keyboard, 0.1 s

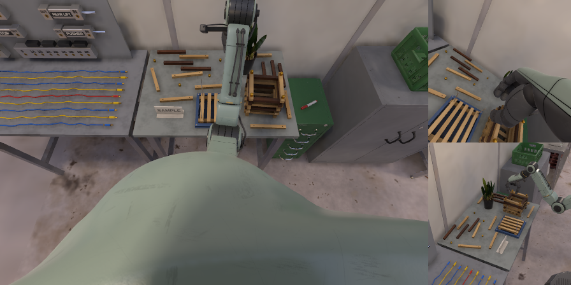R 55 535 642, 0 100 -1, 6 1 100, 36, tips 20 29 149, 30 84 150, 8 84 150, -14 48 80. Base. Camera 878, 0 90 44, 100 0 0

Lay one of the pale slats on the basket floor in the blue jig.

B 0 0 2.1
